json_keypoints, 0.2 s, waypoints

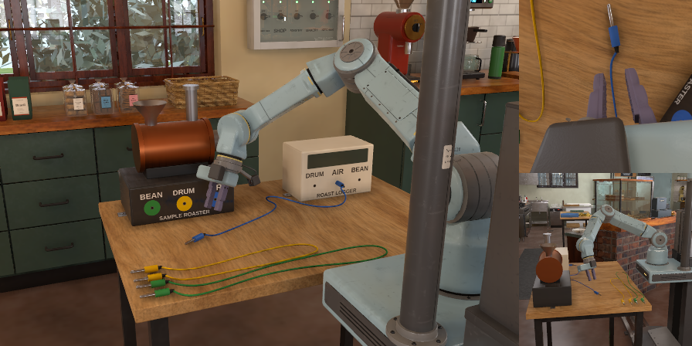R 548 305 880, -21 37 -90, 88 47 -2, 23. Camera -625 671 1344, 88 -36 -30, -38 -93 0
{"arm": {"points": [573.4, 260.1, 987.9, 528.9, 294.8, 879.9, 566.5, 314.7, 879.2]}}

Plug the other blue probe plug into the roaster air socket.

{"arm": {"points": [569.4, 283.9, 971.1, 523.8, 319.1, 863.7, 560.4, 340.7, 863.7]}}
